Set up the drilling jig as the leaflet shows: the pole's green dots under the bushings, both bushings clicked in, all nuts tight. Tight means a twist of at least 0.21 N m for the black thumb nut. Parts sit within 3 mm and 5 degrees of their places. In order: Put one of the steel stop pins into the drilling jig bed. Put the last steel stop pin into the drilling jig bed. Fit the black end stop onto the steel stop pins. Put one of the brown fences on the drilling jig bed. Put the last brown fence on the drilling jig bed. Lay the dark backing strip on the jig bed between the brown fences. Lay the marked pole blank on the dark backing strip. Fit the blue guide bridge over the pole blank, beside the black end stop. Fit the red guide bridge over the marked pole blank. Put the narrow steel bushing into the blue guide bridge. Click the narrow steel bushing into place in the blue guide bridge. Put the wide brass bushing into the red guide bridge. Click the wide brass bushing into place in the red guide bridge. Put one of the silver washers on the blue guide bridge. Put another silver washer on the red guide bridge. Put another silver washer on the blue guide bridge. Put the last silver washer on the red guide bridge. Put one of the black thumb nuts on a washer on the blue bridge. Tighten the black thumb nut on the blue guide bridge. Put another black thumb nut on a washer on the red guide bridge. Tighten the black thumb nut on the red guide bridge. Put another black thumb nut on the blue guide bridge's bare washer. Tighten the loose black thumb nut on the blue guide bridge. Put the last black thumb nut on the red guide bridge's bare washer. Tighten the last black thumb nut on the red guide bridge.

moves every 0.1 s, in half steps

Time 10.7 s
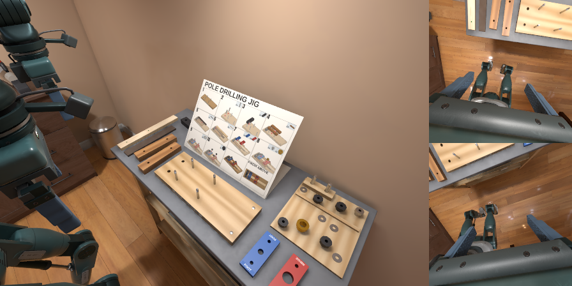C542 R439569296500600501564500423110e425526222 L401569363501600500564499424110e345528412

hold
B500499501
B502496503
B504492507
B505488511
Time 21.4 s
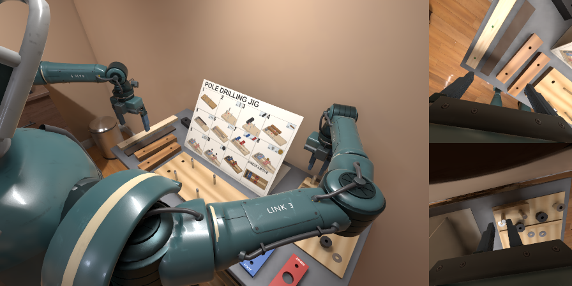C542 R583635362499600500572500430026e550575295 L419622414500600500592500462110e346559394

hold
hold
R505518493500500498500
R508538487
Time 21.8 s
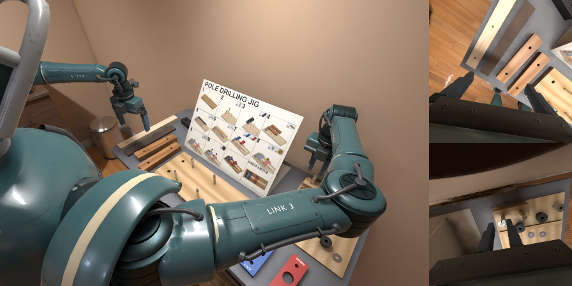C542 R583636362500600500572500430026e550575295 L419622414500600500592500462110e346559394

R505544491
R500538498
R498522502
R500508500
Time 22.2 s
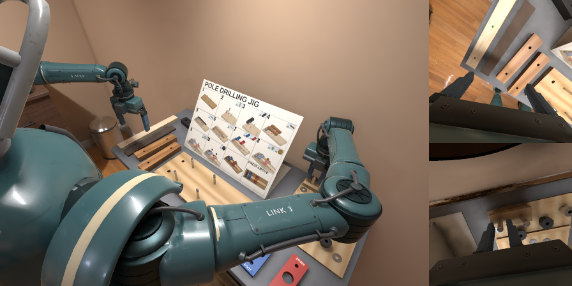C542 R584645360500600500572499430026e550578295 L419622414500600500592500462110e346559394

hold
hold
R500500500500500500474
hold
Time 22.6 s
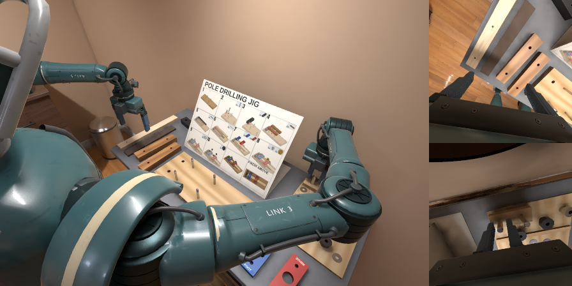C542 R584645360500600500572500430024e549578295 L419622414500600500592500462110e346559394

hold
hold
hold
hold
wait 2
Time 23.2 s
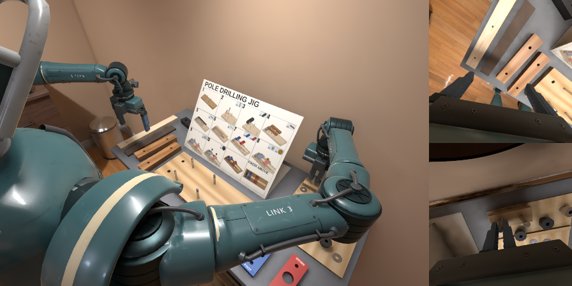C542 R584645360500600500572500430010e549578295 L419622414500600500592500462110e346559394

R500472500
R500440500
R498414498
R493404493
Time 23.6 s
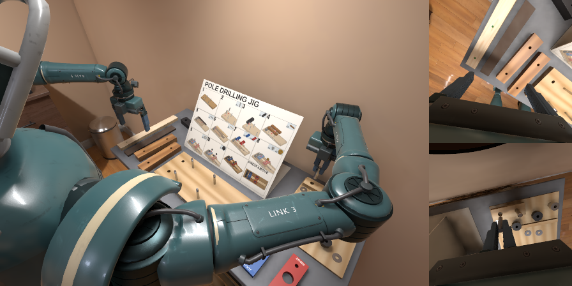C542 R584631360501600500572500430010e550574293 L419622414500600500592500462110e346559394

R475408480
R452422467
R432452453
R417482445
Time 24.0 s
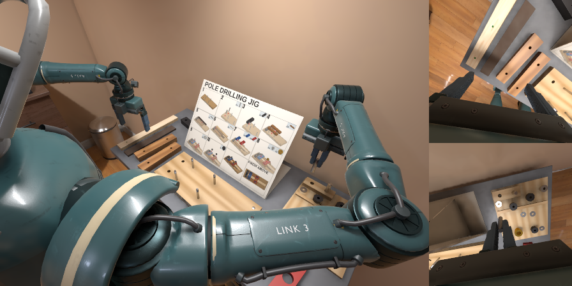C542 R574617353501600500572500430010e552569282 L419622414500600500592500462110e346559394

R406498455
R399504475
R397508501e501496494
R397510523e502496525
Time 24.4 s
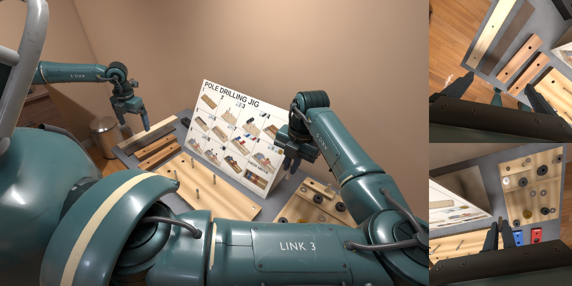C542 R553617348501600500572499430010e552569274 L419622414500600500592500462110e346559394

R401510540
R404510546
R404510548
R404510546
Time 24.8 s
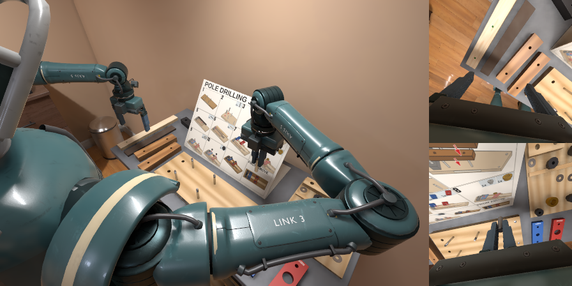C542 R531619358500600500572499430010e552570287 L419622414500600500592500462110e346559394

R406510546
R408510547
R408508549502500500500e473500583
R408508549e467498584
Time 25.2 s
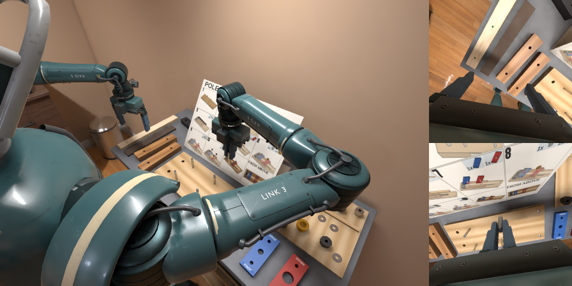C542 R508621370501600500572500430010e547571304 L419622414500600500592500462110e346559394

R408508547
R408508547
R408508549
R406510548
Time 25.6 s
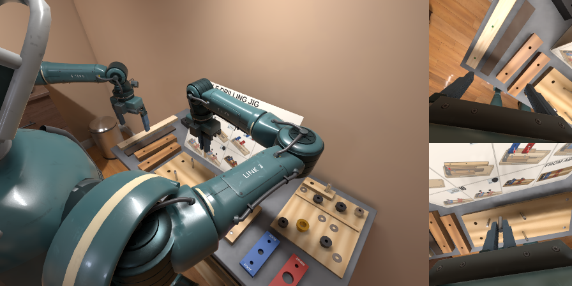C542 R490623380500600500572500430010e537572322 L419622414500600500592500462110e346559394

R406510546
R410512545
R423528539
R441544530
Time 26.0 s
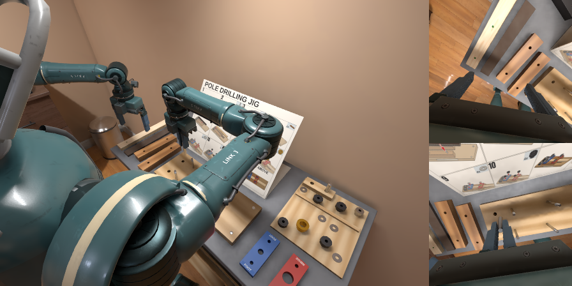C542 R469628390500600500572499430010e523574337 L419622414500600500592500462110e346559394

R467552517
R489548508
R498528502
hold
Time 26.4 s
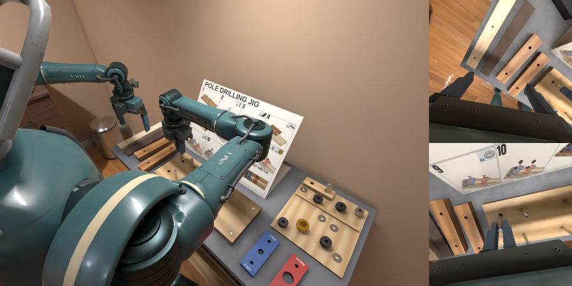C542 R466637392500600500572500430010e519579340 L419622414500600500592500462110e346559394

R500500500
hold
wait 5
R502512500
R502522500
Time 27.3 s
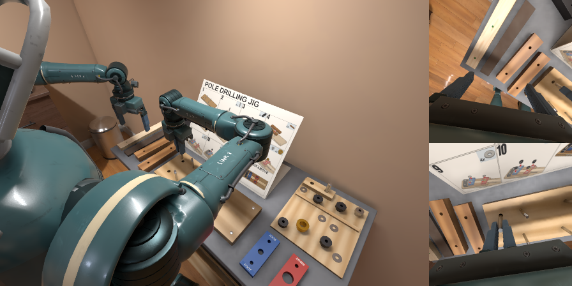C542 R466637392500600500572500430010e519579340 L419622414500600500592500462110e346559394

R502520500
R500514500
R498512500
R500510500
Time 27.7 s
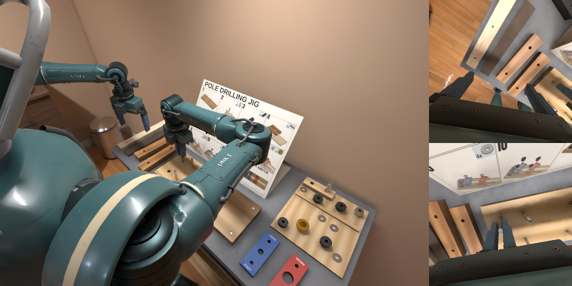C542 R466641392500600500572500430010e519581340 L419622414500600500592500462110e346559394

R500506500
hold
hold
R500510500
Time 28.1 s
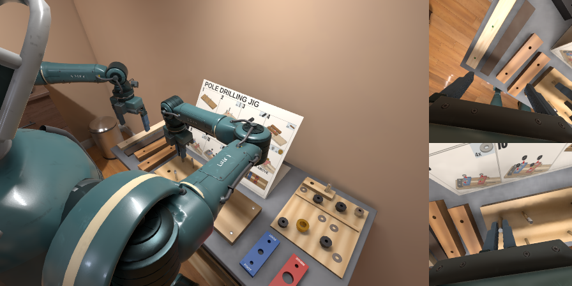C542 R466642392500600500572500430010e519582339 L419622414500600500592500462110e346559394

R500518500
R500516500
R500510500
hold
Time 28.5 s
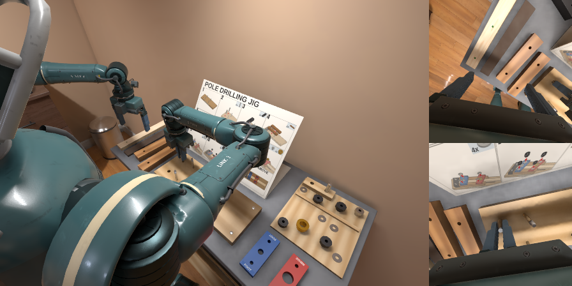C542 R466646392501600500572500430010e518583339 L419622414500600500592500462110e346559394

hold
R500502500500502500510
hold
hold
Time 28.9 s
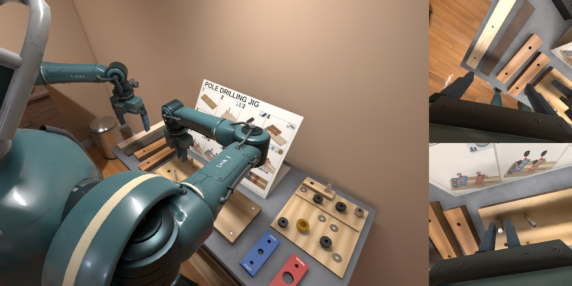C542 R466646392501600500571500430020e518583339 L419622414500600500592500462110e346559394

hold
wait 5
R500472500
R505446497500500500505
R527434484
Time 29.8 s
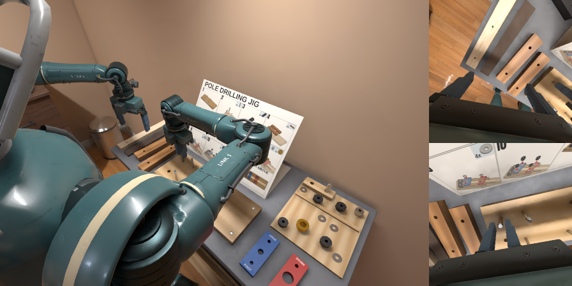C542 R467640392500600501571500430022e519580339 L419622414500600500592500462110e346559394

R549436471498504500500
R569460458498506500500
R581488447500506500500
R587498444500508500500
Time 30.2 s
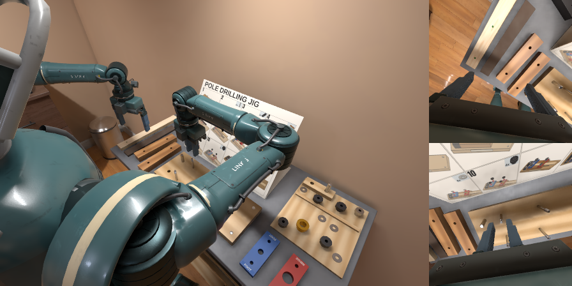C542 R481631383500600500569500427025e532576329 L419622414500600500592500462110e346559394

R587500444498508500500
R587500444498506502500
R585502444498506502500
R587502444500508500500
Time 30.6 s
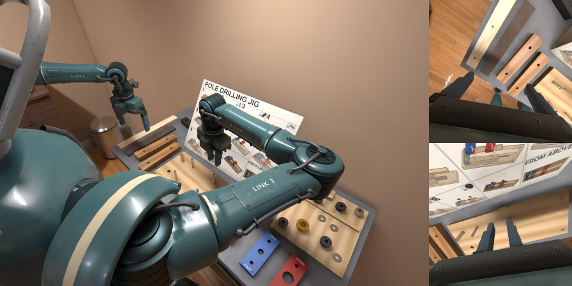C542 R500631370500600500564500424025e544576310 L419622414500600500592500462110e346559394

R585500446500508498500
R587500446498508500500e527484415
R587500446498506500500
R587500446500506500500
